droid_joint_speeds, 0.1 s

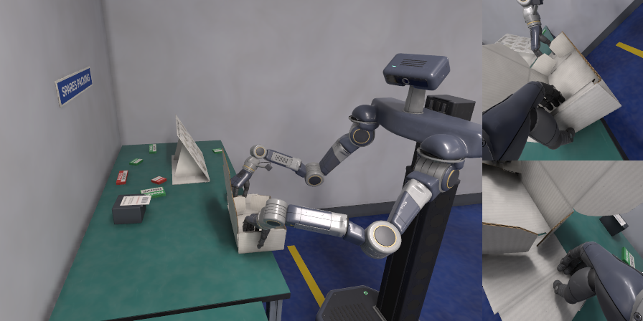R joints 34 42 -26 73 39 -79 -33, 600 -281 837, 1 1 -100, 89 46 1, 19, tips 16 33 123, 21 66 125, 4 68 125, -13 70 122, -27 71 109. L joints 21 64 -59 53 89 -73 -74, 605 55 860, 14 -12 -98, 1 99 -12, 52, tips 15 -19 124, 21 -86 125, 4 -85 125, -12 -84 121, -28 -85 110. Torso joints 532. Base. Camera 863 977 1552, -19 -91 -38, -98 20 1

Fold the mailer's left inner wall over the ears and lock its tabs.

[0.00, 0.00, 0.00, 0.00, 0.00, 0.00, 0.00, 0.71, 0.000, 0.000, 0.000, 0.000, 0.000, 0.000, 0.000, 0.000, 0.000, 0.000, 0.000, 0.000, 0.000, 0.000, 0.000, -0.01, 0.02, -0.08, 0.02, -0.12, 0.00, 0.07, 0.53, 0.000, 0.000, 0.000, -0.001, 0.012, 0.000, 0.000, 0.000, 0.000, 0.000, 0.000, 0.000, 0.000, 0.010, 0.000, 0.000, 0.000, 0.000, 0.00]
